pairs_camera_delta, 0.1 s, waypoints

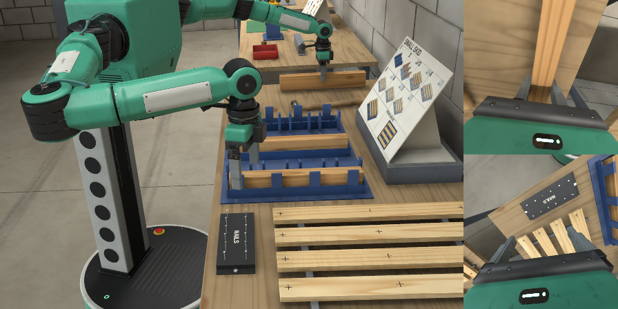R 31 35 1079, 6 89 44, 33 -44 84, 110. L 401 -344 2186, 7 89 44, 3 -44 90, 38. Base. Camera 749, -6 -89 -45

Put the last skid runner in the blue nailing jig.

R: position x=+0 y=+0 z=+0 rotation rx=+0.1 ry=+0.1 rz=-0.2 | L: position x=-6 y=-54 z=-31 rotation rx=-0.1 ry=-0.2 rz=-0.1 grip=-38 | base forward=+0 left=+0 turn_left=+0.0
